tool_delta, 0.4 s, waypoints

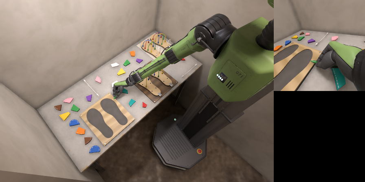R -140 1084 573, -31 76 -58, -86 3 50, 0, tips 15 38 125, 16 55 126, 6 44 74, -10 40 66. Base. Camera 1105, 1 87 49, 100 -1 0

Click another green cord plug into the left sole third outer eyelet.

R500500500500500500500t500508498i501493498m500500497r500500497
